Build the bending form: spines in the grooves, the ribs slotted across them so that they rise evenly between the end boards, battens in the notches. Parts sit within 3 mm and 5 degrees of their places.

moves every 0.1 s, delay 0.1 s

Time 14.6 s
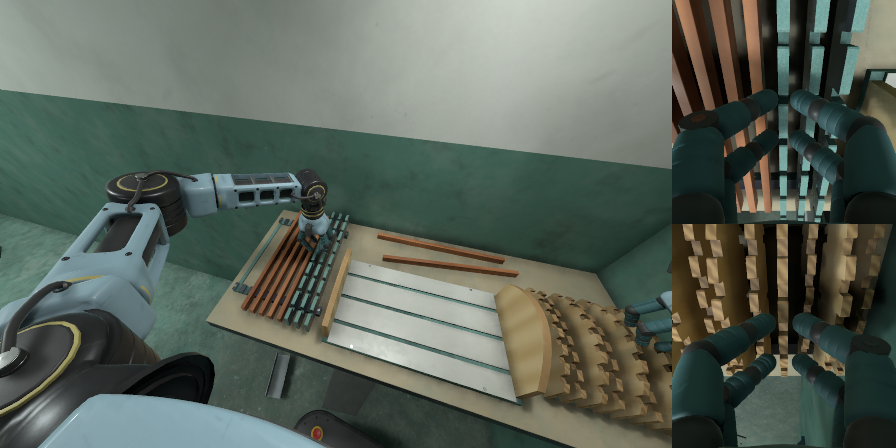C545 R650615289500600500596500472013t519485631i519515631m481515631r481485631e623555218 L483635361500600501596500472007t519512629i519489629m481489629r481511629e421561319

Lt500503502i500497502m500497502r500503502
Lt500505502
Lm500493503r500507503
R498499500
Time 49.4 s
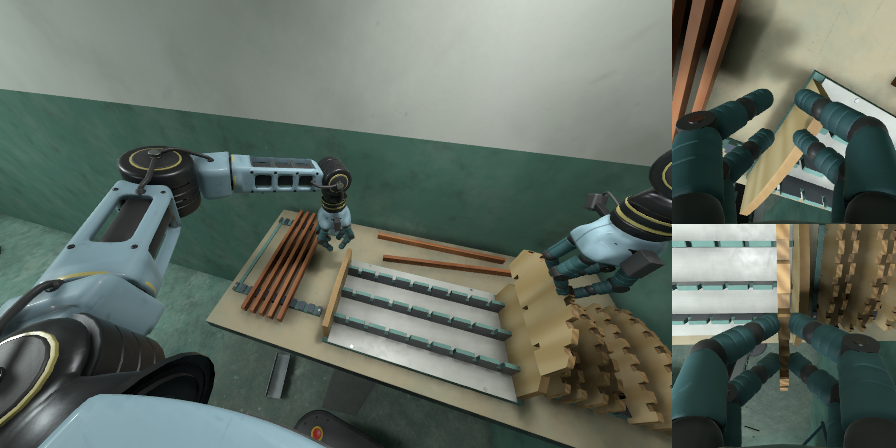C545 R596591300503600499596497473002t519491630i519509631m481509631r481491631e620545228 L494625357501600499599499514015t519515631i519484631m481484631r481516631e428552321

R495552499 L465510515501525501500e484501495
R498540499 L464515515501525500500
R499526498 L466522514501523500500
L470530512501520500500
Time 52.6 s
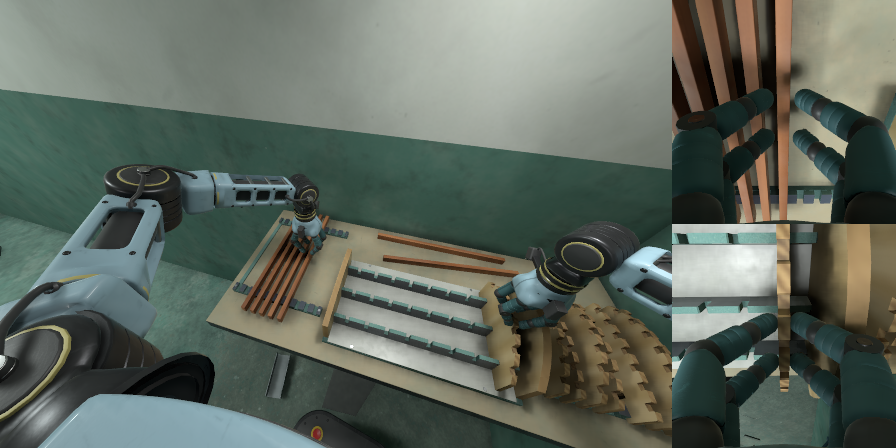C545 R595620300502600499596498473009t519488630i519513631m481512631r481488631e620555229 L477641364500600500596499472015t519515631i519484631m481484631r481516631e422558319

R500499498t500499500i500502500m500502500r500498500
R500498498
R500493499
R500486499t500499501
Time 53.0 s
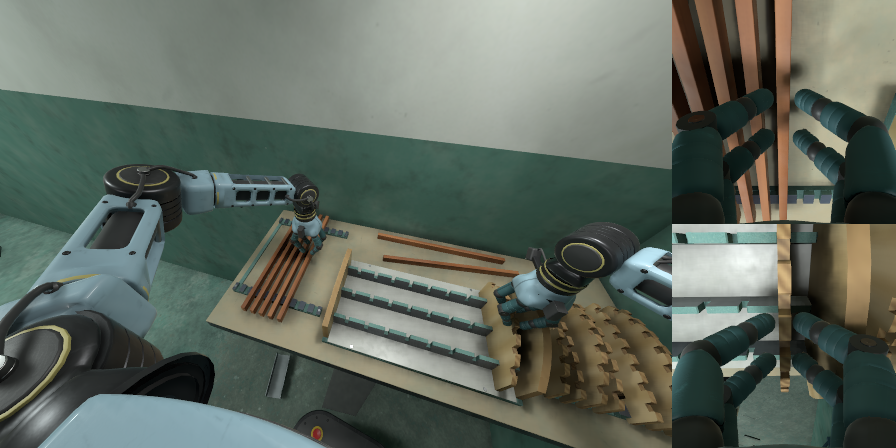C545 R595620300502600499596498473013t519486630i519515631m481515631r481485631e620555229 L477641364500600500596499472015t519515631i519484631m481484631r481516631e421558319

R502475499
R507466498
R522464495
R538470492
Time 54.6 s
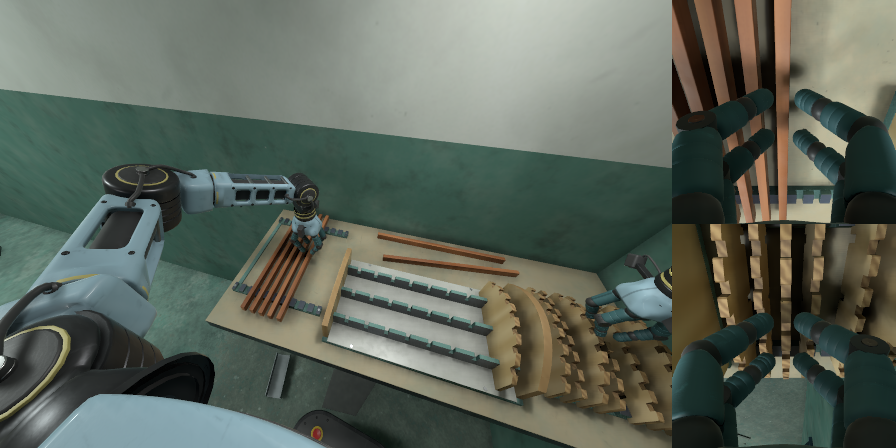C545 R636616294499600500596501472014t519485631i519515631m481515631r481485631e623554218 L477640364500600500596500472015t519515631i519484631m481484631r481516631e421557319

hold
hold
R499508499
R499516499500500499500
R499521499
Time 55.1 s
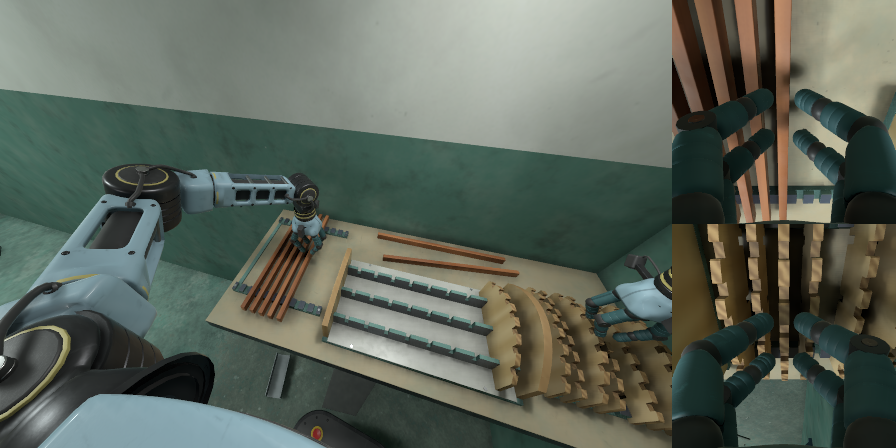C545 R636618294500600500596500472014t519485631i519515631m481515631r481485631e623554218 L477640364500600500596500472015t519515631i519484631m481484631r481516631e421557319

R499520499t500506500i500494500m500494500r500506500
R499516499
R499510499t500506500i500494500m500494500r500506500
Rt500502500r500506500
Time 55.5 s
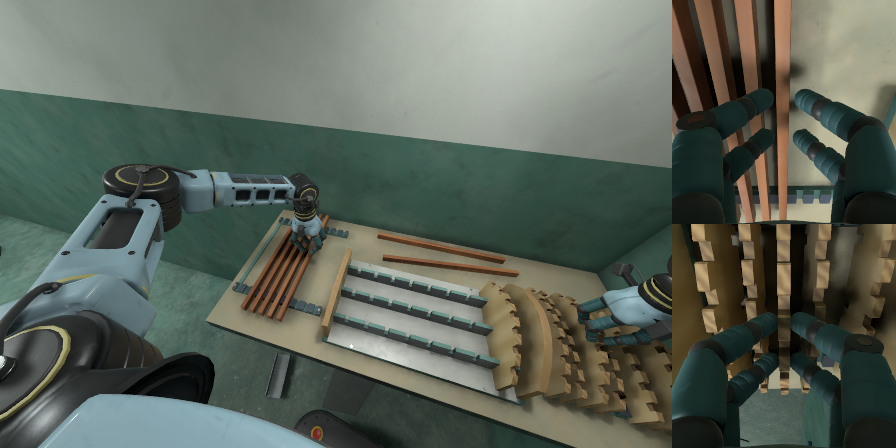C545 R636624294500600500596500472006t519489632i519512632m481512632r481489632e623556219 L477640364500600500596500472015t519515631i519484631m481484631r481516631e421557319

Rt500509496i500486494m500486494r500513494
R499500499t500518490i500473485m500474485r500525485
R500498499t500524485i500465475m500465475r500534475
R500492499t500523486m500466476r500533477
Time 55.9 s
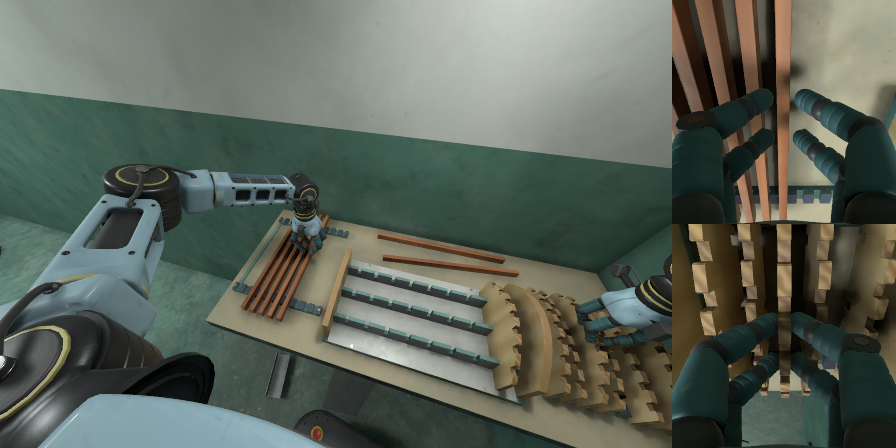C545 R636625294500600500596500472002t519491630i519510631m481510631r481491631e623557219 L477640364500600500596500472015t519515631i519484631m481484631r481516631e421557319

R499484499t500522487i500466476
R498472499i500466477
R497460499e499487500
R493447500e500483502
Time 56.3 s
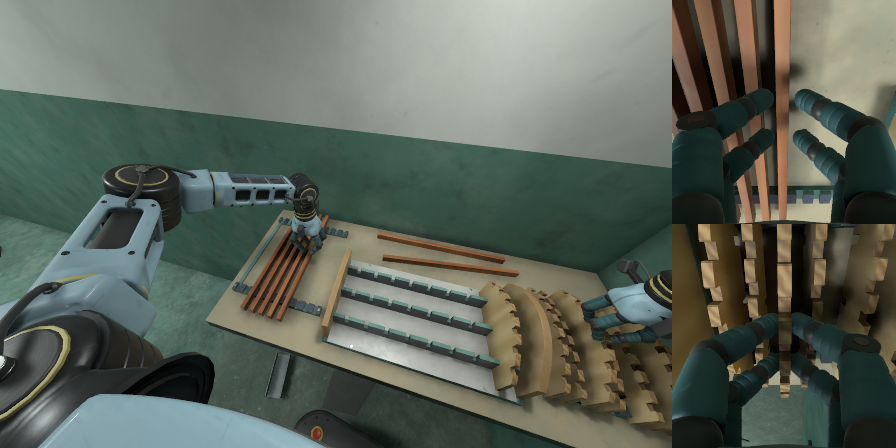C545 R636618294500600500596500472002t519492630i519510631m481510631r481491631e623555218 L477640364500600500596500472015t519515631i519484631m481484631r481516631e421557319

R487439501e499479502
R478436503e498480504
R468438505
R458444507
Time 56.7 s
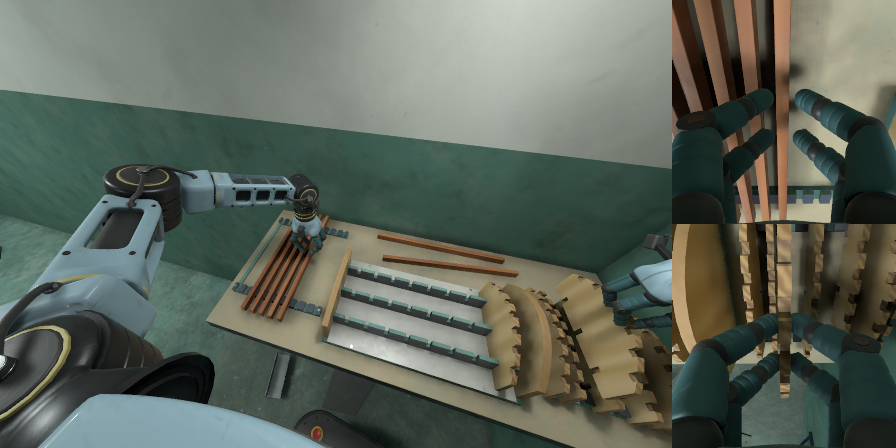C545 R631600295501600500596500472002t519492630i519510631m481510631r481491631e623550218 L477640364500600500596500472015t519515631i519484631m481484631r481516631e421557319

R449450509499500500500
R443459511
R438467511499500499500
R434477512
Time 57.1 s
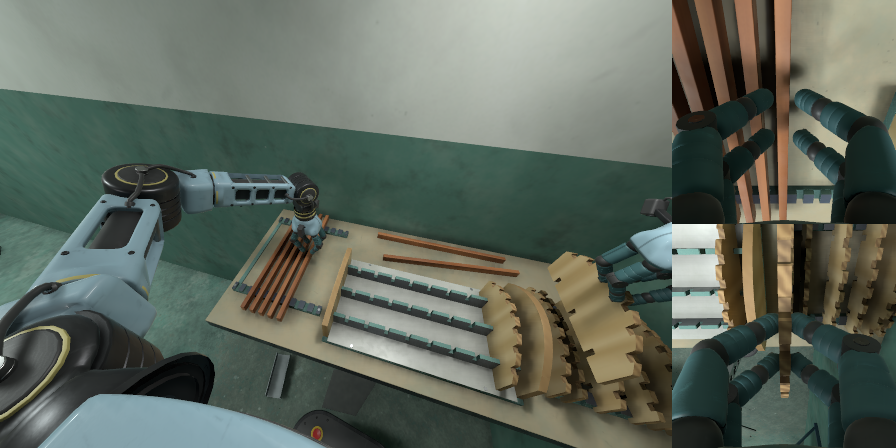C545 R616585298501600500596499472002t519492630i519510631m481510631r481491631e621544221 L477640364500600500596500472015t519515631i519484631m481484631r481516631e421557319

R433488512
R435506511e491495527
R441525510500500500500
R453543508
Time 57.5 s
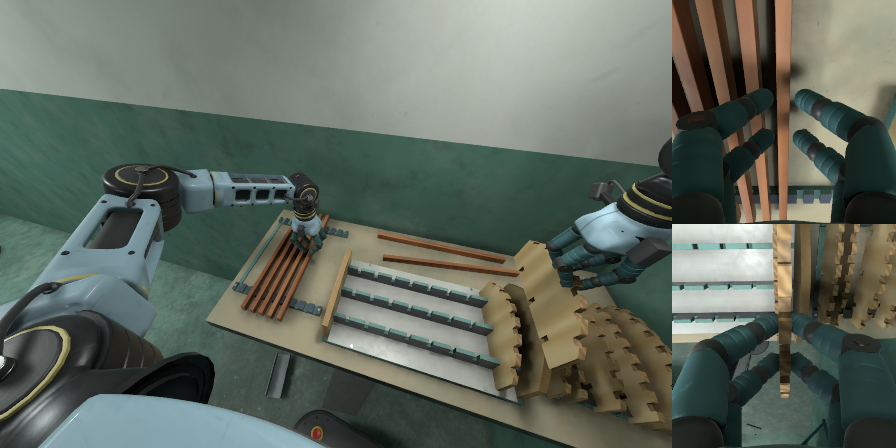C545 R595582302503600499596497472002t519492630i519510631m481510631r481491631e619542230 L477640364500600500596499472015t519515631i519484631m481484631r481516631e421558319

R466556505
R479558502
R487555500
R494544499t500521488i500466476
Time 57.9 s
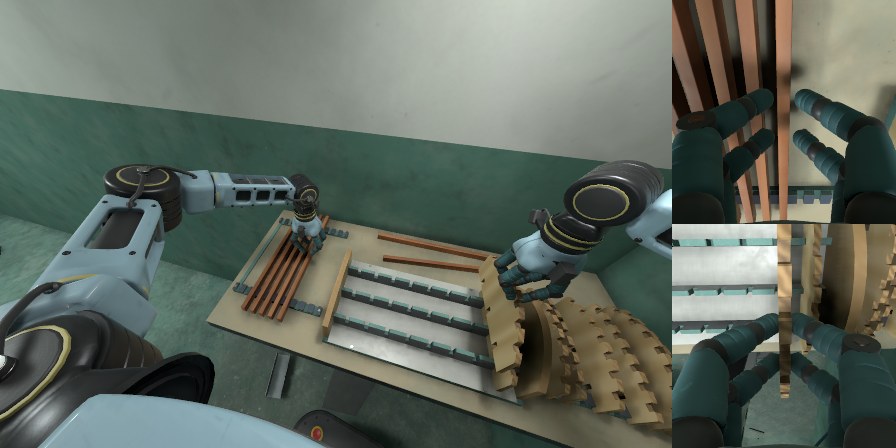C545 R584600304503600499596497472002t519492630i519510631m481510631r481491631e617546235 L477641364500600500596499472015t519515631i519484631m481484631r481516631e421558319

R497532499e499511504
R498518499e499503502
R499508499500500500500e499500502
hold
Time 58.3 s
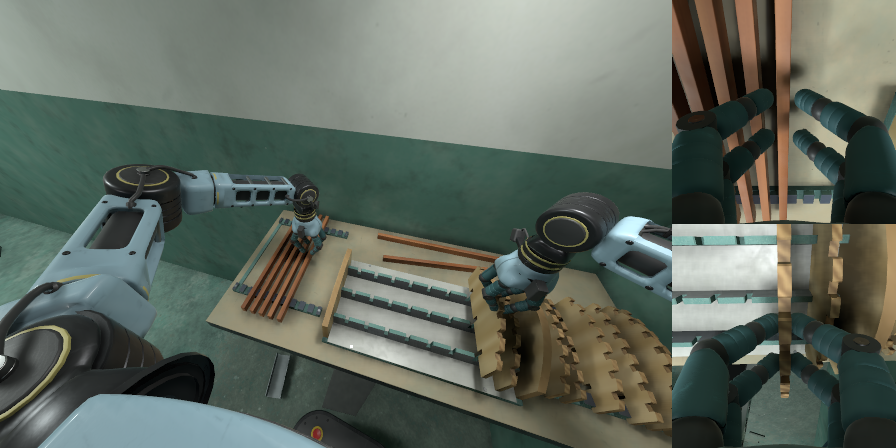C545 R583610304502600499596498472002t519492630i519510631m481510631r481491631e617550236 L477641364500600500596500472015t519515631i519484631m481484631r481516631e421557319

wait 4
R500499498
hold
hold
R500506498
R500512498
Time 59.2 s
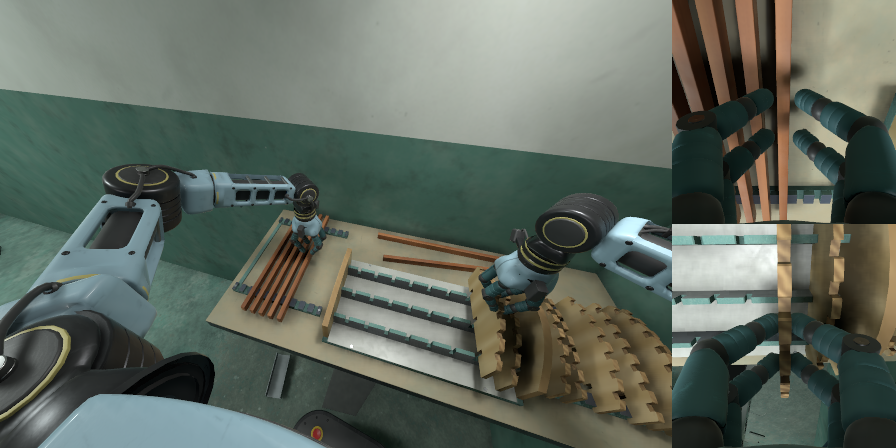C545 R583610304502600499596497472002t519492630i519510631m481510631r481491631e617550236 L477640364500600500596499472015t519515631i519484631m481484631r481516631e421557319

R500518498
R500518499
R500517499
R500515499
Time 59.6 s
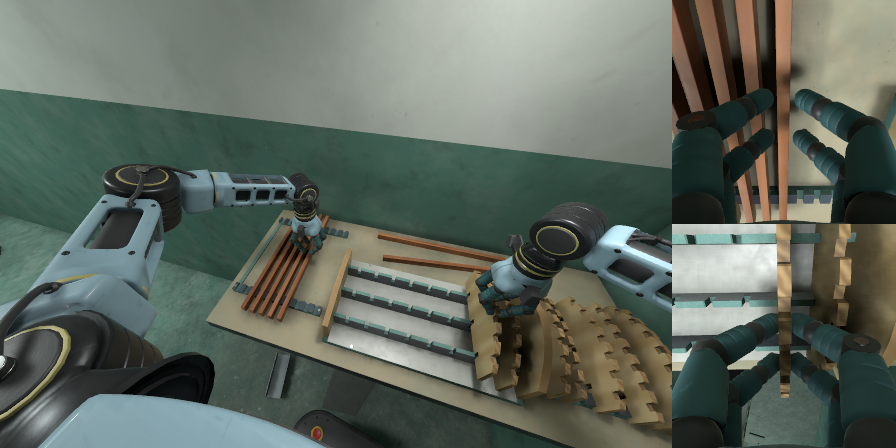C545 R583615304502600499596498472002t519491630i519510631m481510631r481491631e617552236 L477640364500600500596499472015t519515631i519484631m481484631r481516631e421557319

R500514499
R500513498
R499512498
R499510499
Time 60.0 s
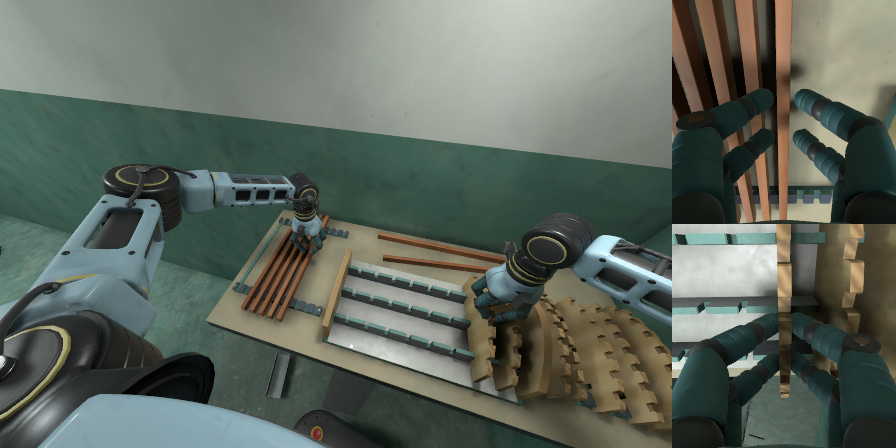C545 R583621304502600499596497472002t519491630i519510631m481510631r481491631e617555237 L477640364500600500596499472015t519515631i519484631m481484631r481516631e421557319

R500507499
hold
hold
R500502498t500516492i500473483m500473483r500525484
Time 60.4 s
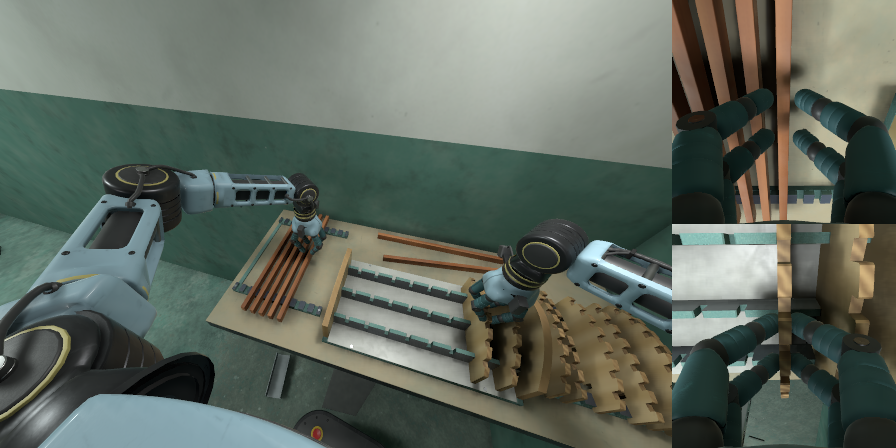C545 R583622304502600499596498472002t519492630i519510631m481510631r481491631e617555237 L477640364500600500596499472015t519515631i519484631m481484631r481516631e421557319

Rt500505498i500490496m500490496r500509496
Rt500499500i500501500m500501500r500499500
Rt500497500i500503500m500503500r500497500
Rt500496500i500505500m500505500r500496500
hold
Rr500497500
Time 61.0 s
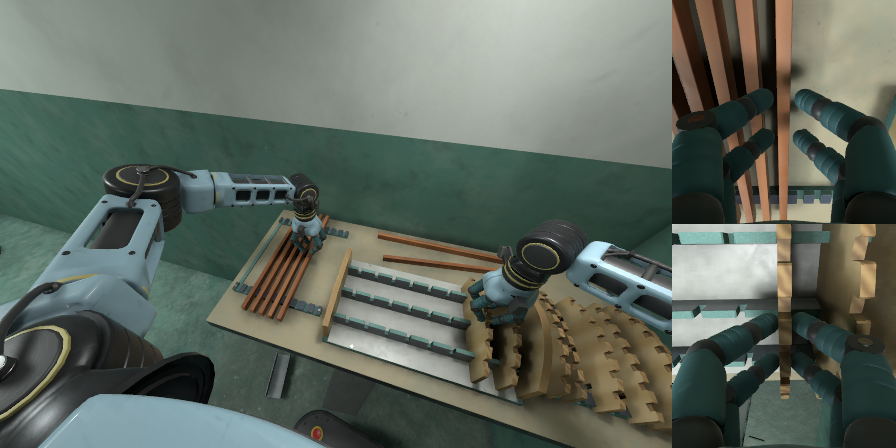C545 R583623304502600499596497472010t519488631i519514631m481514631r481488631e617556237 L477640364500600500596499472015t519515631i519484631m481484631r481516631e421557319

Rt500498500m500501500
R500498499r500498500
R500493499
R501485499
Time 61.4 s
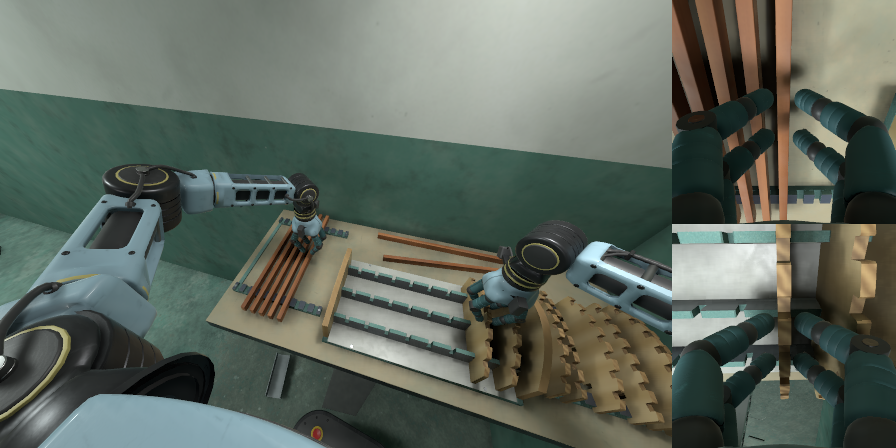C545 R583623304502600499596497472014t519485631i519516631m481515631r481485631e617556237 L477640364500600500596499472015t519515631i519484631m481484631r481516631e421557319

R504472498
R510461497
R525457493e506482484
R542460489
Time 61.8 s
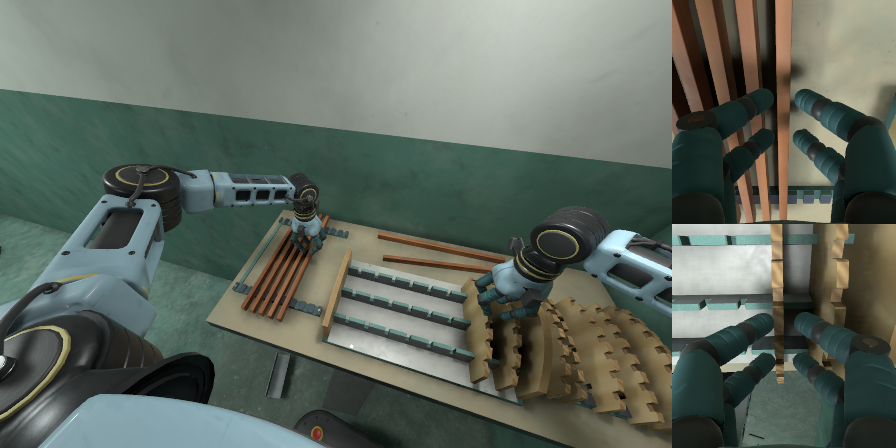C545 R586612303502600499596497472014t519485631i519516631m481515631r481485631e618552234 L477640364500600500596499472015t519515631i519484631m481484631r481516631e421557319

R557472485
R566485483
R571497482500500501500
R572506482
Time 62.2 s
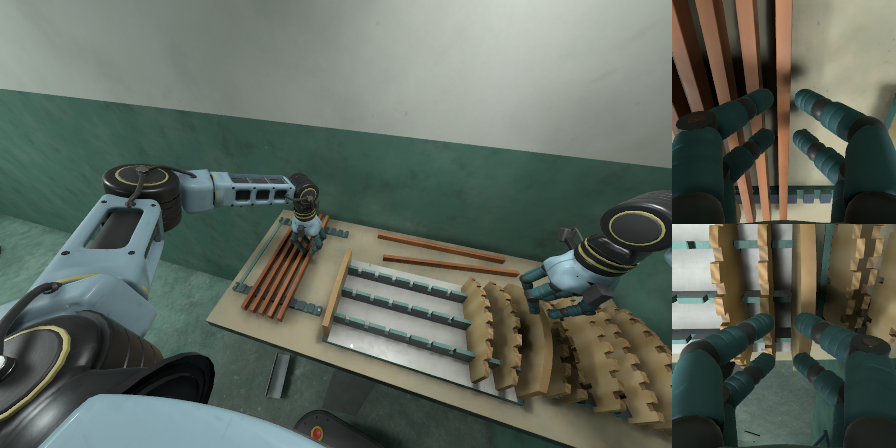C545 R606605299502600499596498472014t519485631i519516631m481515631r481485631e622550224 L477640364500600500596499472015t519515631i519484631m481484631r481516631e421557319

R571512482
R571515482e503504483
R570516481
R570517481
